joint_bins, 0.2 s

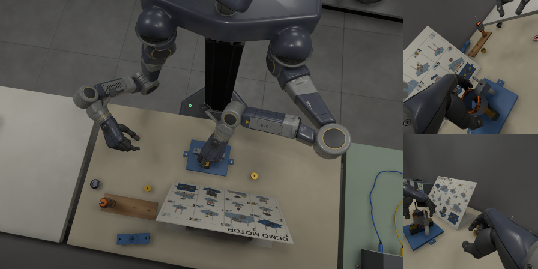R joints 69 23 -27 108 81 -102 -18, 399 -258 1012, 6 63 -78, 88 33 33, 15, tips 15 26 124, 15 68 125, 6 44 74, -10 40 66, -21 39 59. L joints 27 93 -103 124 48 -70 83, 377 13 958, -1 1 -100, -91 42 1, 73, tips 15 -2 125, 24 -90 125, 6 -90 126, -10 -41 62, -22 -40 56. Torso joints 590. Base. Camera 603 33 2010, -27 -6 -96, -18 98 -1

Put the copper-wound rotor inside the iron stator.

129 136 122 126 128 134 132 77 128 119 128 128 137 128 128 128 128 128 128 128 128 128 128 129 133 135 129 136 126 126 192 128 128 128 128 128 128 128 128 128 128 128 129 128 128 129 126 128 128 128
